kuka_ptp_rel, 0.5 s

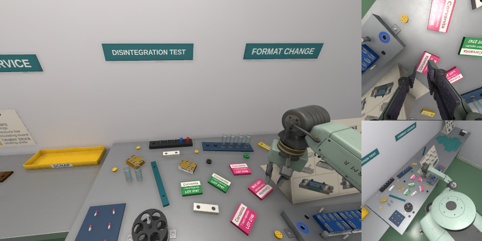R joints 89 101 -73 110 -78 98 -132, 624 -250 125, 10 -5 -99, 41 91 -1, 24. Torso joints 605. Base. Camera 245 15 541, 86 14 -49, 16 -99 0

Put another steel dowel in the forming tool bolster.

PTP_REL {A1 -19.39, A2 1.77, A3 -3.47, A4 -8.52, A5 -0.83, A6 -1.66, A7 -0.06}
